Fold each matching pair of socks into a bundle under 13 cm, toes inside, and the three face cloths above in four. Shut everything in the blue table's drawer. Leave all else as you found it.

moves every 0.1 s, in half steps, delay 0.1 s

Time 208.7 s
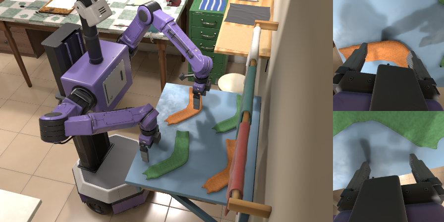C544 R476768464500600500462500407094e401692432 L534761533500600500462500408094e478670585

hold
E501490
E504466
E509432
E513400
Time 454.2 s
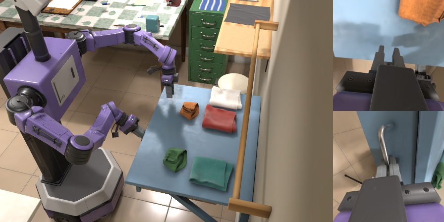C544 R469791505574564479562423483010e412730438 L498761545504599488474490404022e451718621

R477502506503500503500
R473502507
R471502508502500506500
R469502508502500506500
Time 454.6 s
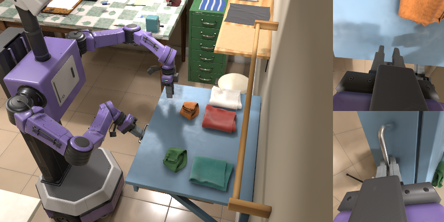C544 R465791506573565480563424483010e412731438 L499761545504599488474490404022e451718621

R467502509502500506500
R465502509502500506500
R465502509502500506500
R465502509504500507500e496510499
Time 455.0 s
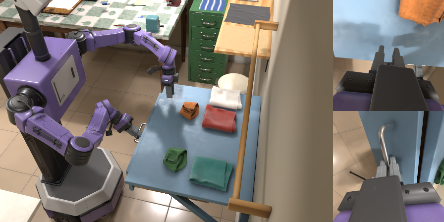C544 R460791507571567480565426483010e412731438 L499761545504599488474490404022e451718621

R467502509505500509500e493514498
R465502509505500511500e495510497
R465504509504500514500
R465504509504500515500
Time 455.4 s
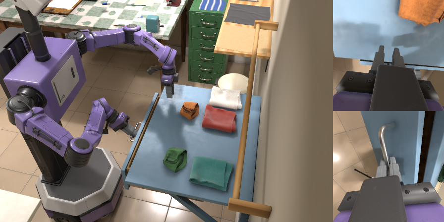C544 R454791509568571481569430482010e411733438 L499761545504599488474490404022e451718621

R465504509507500517500
R465504509507500519500
R463504510508500521500e495502495
R463504510506502523500e497502495
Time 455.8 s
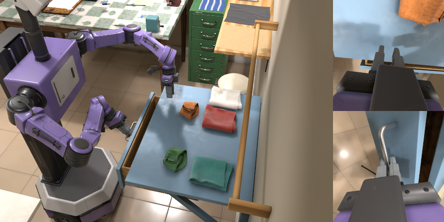C544 R448791511560578484575438480010e411732437 L499761545504599488474490404022e451718621

R463504510506502523500e497504497
R461504510508500523500
R461504510508500521500
R461504510508500521500
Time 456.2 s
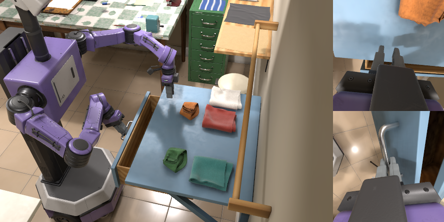C544 R442791512549586486583449478010e411733437 L499761545504599488474490404022e451718621

R463504510506502521500
R461504510506502521500e497504497
R459504511508502521500
R457504511508500521500
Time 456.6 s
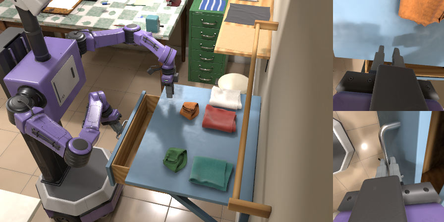C544 R436792514539592489588460476010e411732437 L499761545504599488474490404022e451718621

R457504511508502521500
R457504511507502519500
R459504511507502519500e498506499
R459504511507502519500e496510499
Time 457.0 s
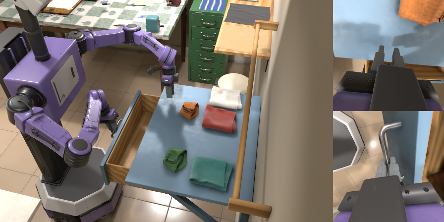C544 R429792516528596492593471475010e411732437 L499761545504599488474490404022e451718621

R461504510507502519500e495510497
R465504509507502517500e496508499
R471504508506502513500e498504499
R477504506505502511500e496508499
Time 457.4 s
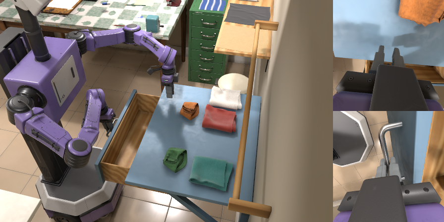C544 R423792518517598495595482474010e410733437 L499761545504599488474490404022e451718621

R483502505
hold
hold
hold
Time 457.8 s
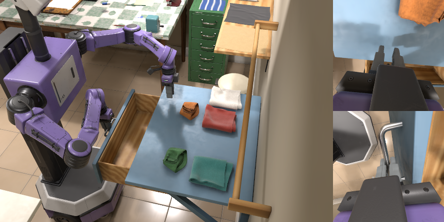C544 R421792518514599496596485474010e410733437 L499761545504599488474490404022e451718621

R490502503501502504500
R483502505502502506500
R475502507502502508500
R469502508504502507500
R467502509504502507500
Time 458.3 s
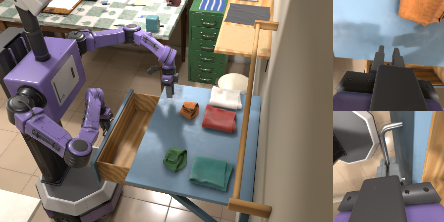C544 R418792519511599496596488474010e411733437 L499761545504599488474490404022e451718621

R467502509504502507500e497512503
R467502509503502510500
R469502508503502510500
R473502507
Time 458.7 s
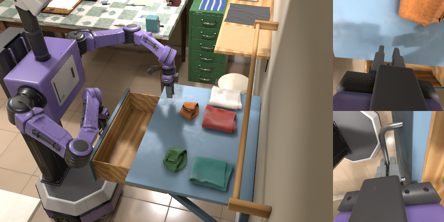C544 R413792520507600498596493474010e411734438 L499761545504599488474490404022e451718621

R477502506503502505500
hold
R490502501
R496502499501502502500
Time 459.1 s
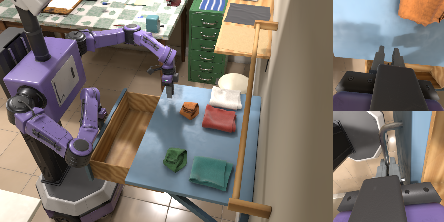C544 R409792521504600499596496474010e411734438 L499761545504599488474490404022e451718621

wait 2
R492502500
R486502502
R478502504501502502500
R476502504
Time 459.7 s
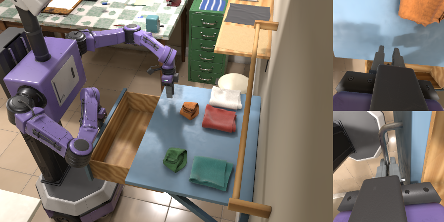C544 R409792522504600499596496474010e411734438 L499761545504599488474490404022e451718621

R472502505e500510506
R472502505501502504500e500510506
R474502505
R476502504
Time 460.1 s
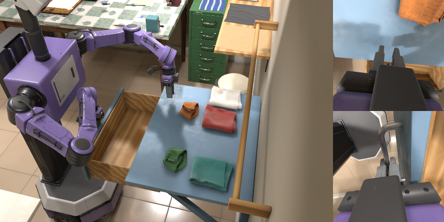C544 R405792523503600499596497474010e412735440 L499761545504599488474490404022e451718621

R478502504
R480502503
hold
hold
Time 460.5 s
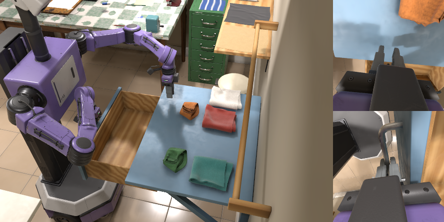C544 R401792524502600499596497474010e412735441 L499761545504599488474490404022e451718621

hold
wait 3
R496502499501502502508
hold
hold
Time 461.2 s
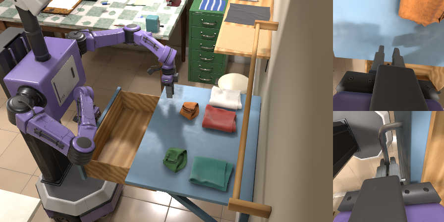C544 R401792524502600499596498474015e413735441 L499761545504599488474490404022e451718621

hold
hold
hold
R502484499
R502466499e508478500
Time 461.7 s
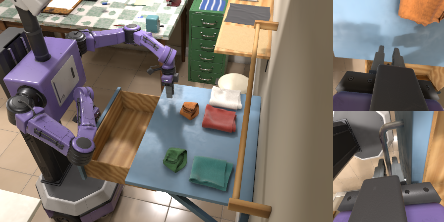C544 R400792524501600499596498473018e412735441 L498761545504599488474490404022e451718621

R502448499e513464501
R500440500e513460503
R500436500e514456505
R500434500
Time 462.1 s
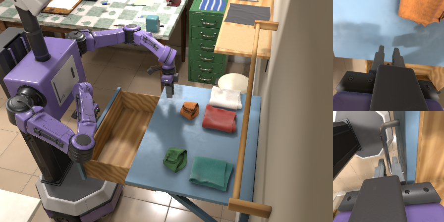C544 R401785524502600499596498473018e414730441 L498761545504599488474490404022e451718621

R502436499
R502438499
R508444498e505456495
R516450491500500500504e497470488
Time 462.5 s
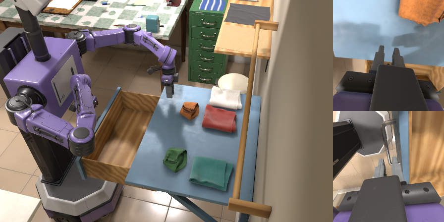C544 R401773523502600499596498473018e416720441 L498761545504599488474490404022e451718621

R531454484
R541456477500500500504
R550458472
R558460468500500500504e479482466
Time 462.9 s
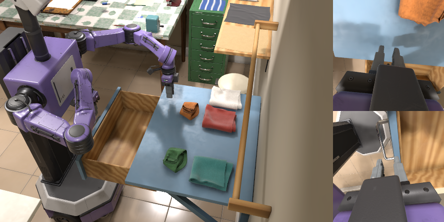C544 R405764521502600500596498473026e415715438 L498761545504599488474490404022e451718621

R563462465e478488464
R562464461500500500506e479494466
R561468457
R564468452499500498510
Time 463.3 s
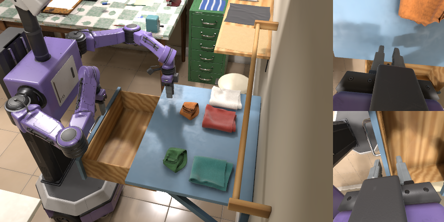C544 R416757515502600500596498473036e411712432 L498761545504599488474490404022e451718621

R568470445499500496500
R572470435497500495511e470496467
R575472426497500495500
R580472421497500495512
